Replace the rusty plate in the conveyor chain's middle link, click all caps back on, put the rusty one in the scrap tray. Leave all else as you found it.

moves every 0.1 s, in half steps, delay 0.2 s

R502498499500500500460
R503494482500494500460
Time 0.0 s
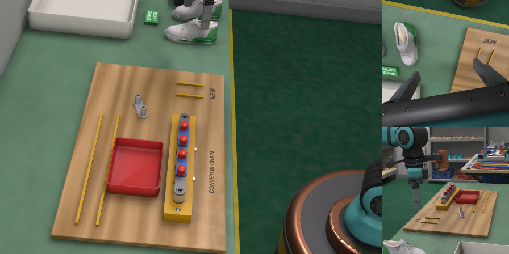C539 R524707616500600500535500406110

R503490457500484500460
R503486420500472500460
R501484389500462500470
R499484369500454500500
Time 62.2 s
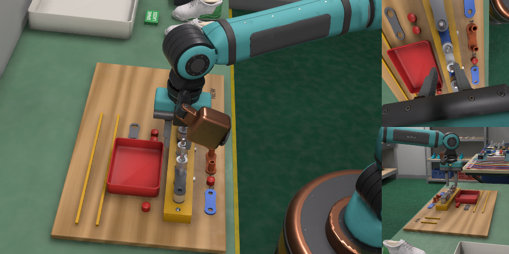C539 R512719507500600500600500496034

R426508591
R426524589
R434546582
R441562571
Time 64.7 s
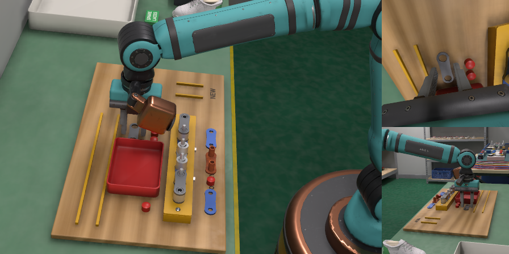C539 R491739533500600500600500497034

hold
R502498499500500500466
hold
hold
hold
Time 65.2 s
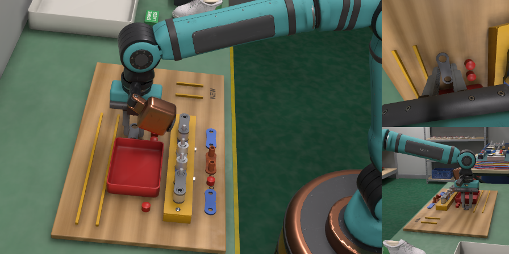C539 R491739533500600500600500497021

R502492499
R502484499
R509458495
R519426485
R537404467
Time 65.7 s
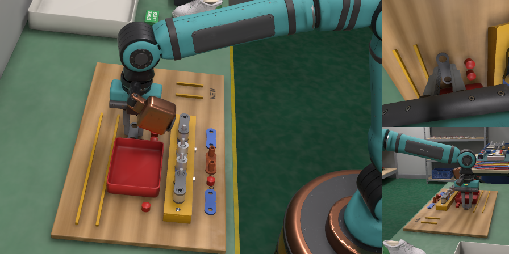C539 R491738533500600500600500497021

R554400450
R572416433
R588436420
R594460411
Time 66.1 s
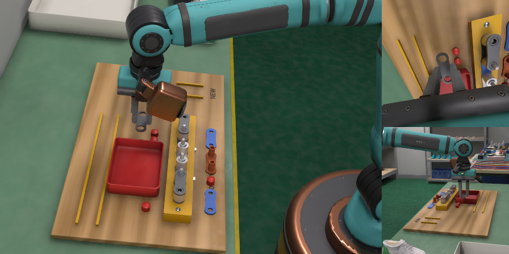C539 R498723526500600500600500497021

R599482408
R589504419
R568518438
R543524462
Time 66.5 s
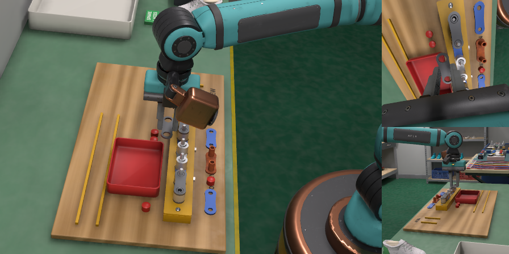C539 R511718513499600501600501497021

hold
hold
hold
hold
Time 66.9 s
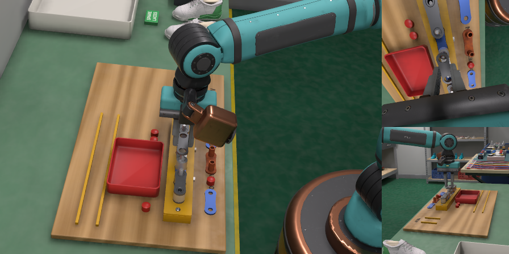C539 R518722507500600500600500497021

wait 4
R501510502
R502522503
R501528502
R503524501
R503516501
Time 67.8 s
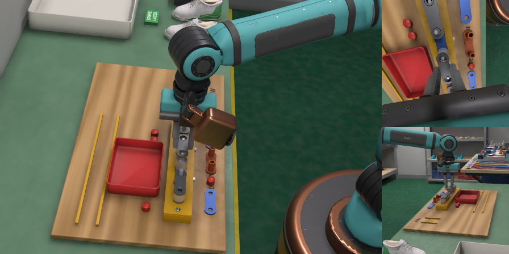C539 R518725507500600500600500497021

R503512501
hold
hold
hold
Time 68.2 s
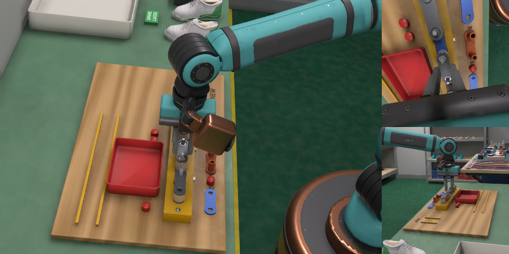C539 R518727507500600500600500497021

R503500501500500500513
hold
hold
hold
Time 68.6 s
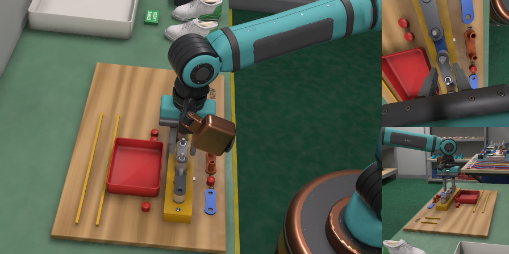C539 R518728507500600500600500497034

R500492500
R500482500
R503474505
R511466515
R524466534
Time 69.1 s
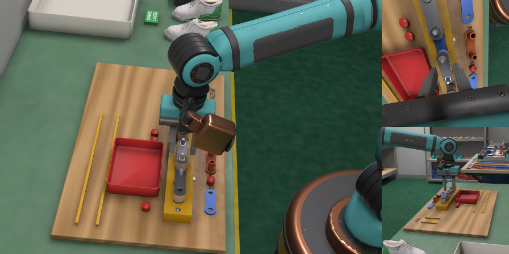C539 R518727507500600500600500497034

R541470559
R556482581
R564500595
R566518594
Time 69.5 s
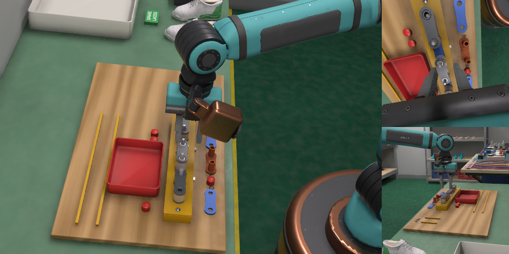C539 R522722513500600500600500497034

R560540588
R551558572
R538574554
R524570534
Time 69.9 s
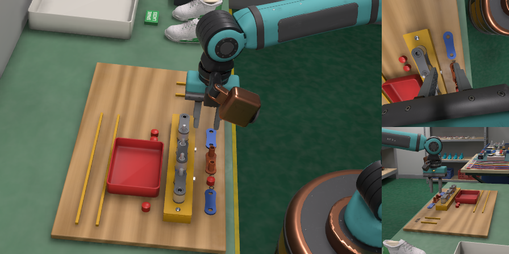C539 R532725527500600500600500497034

R513546518
R507520508
hold
hold
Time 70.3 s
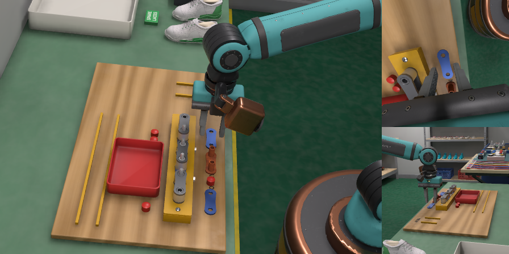C539 R536736533500600500600500497034

hold
R502512499
R501522502
R501524502
hold
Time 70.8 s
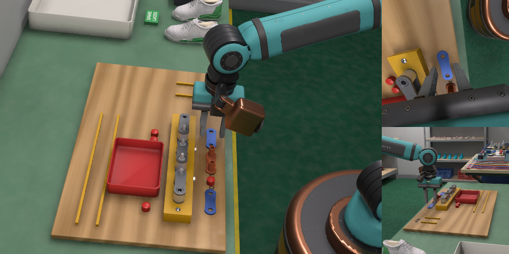C539 R536737533500600500600500497034

hold
hold
hold
R502498499500500500466
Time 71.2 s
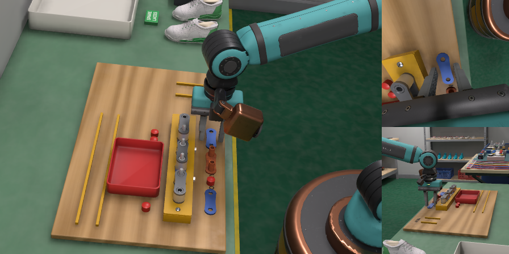C539 R536740534500600500600500497034

hold
hold
hold
R503492501
R503484501
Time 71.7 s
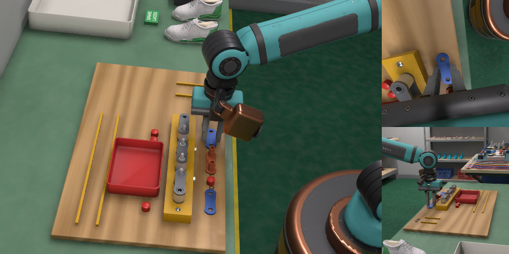C539 R536740533500600500600500497021

R498458497
R490424490
R473402477
R454402460
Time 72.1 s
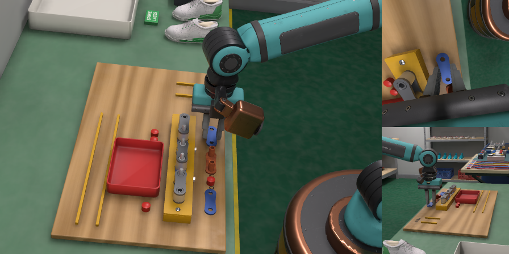C539 R536736533500600500600500497021

R435424443
R421452430
R426480436
R444502451
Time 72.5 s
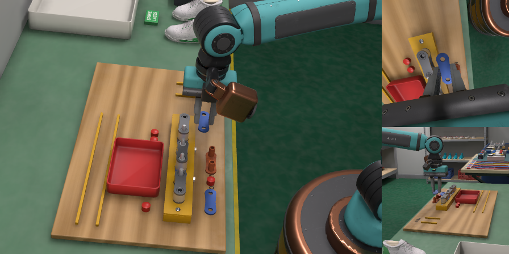C539 R528722527500600500600500497021

R471510473498502501500
hold
R498502497
hold
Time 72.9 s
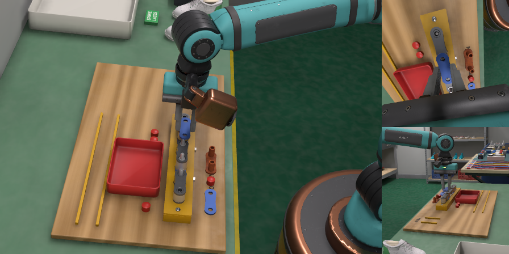C539 R519722519500600500600500496021

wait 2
R503504501
R503512501
R503522501
R502526499
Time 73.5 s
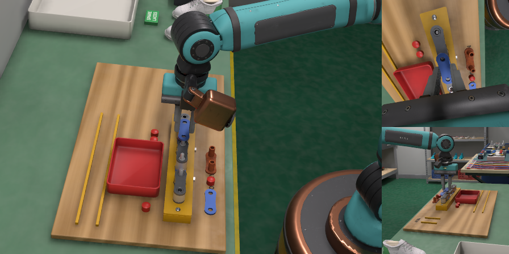C539 R518722519500600500600500496021

R500520500
hold
R501502502
R503500501
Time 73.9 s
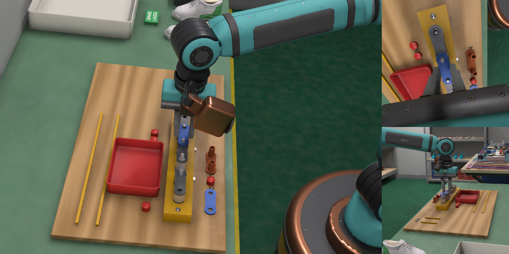C539 R519726519500600500600500496021

hold
hold
R503500501500500500513
hold
hold
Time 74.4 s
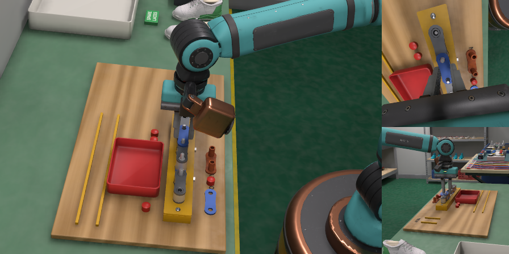C539 R518727519500600500600500496034

hold
R502492499
R500482500
R506472490
R513466474
R526468446
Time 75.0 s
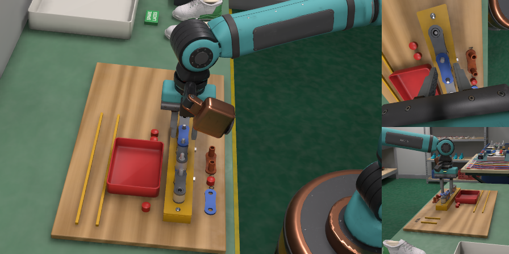C539 R518726519500600500600500496034

R539476415
R549488393
R554504381
R554520381500498500500
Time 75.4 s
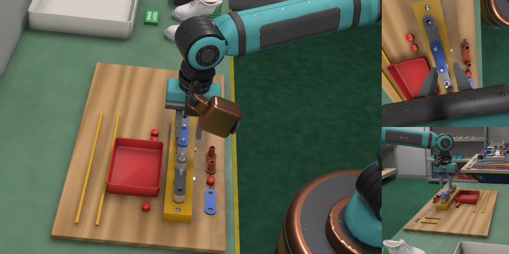C539 R522721510500600500600500496034

R551540388
R544560403
R534578427
R524572454
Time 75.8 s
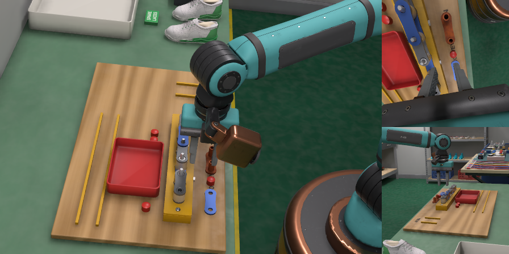C539 R530724493500600501600500497034

R512548477
R507520492
hold
hold
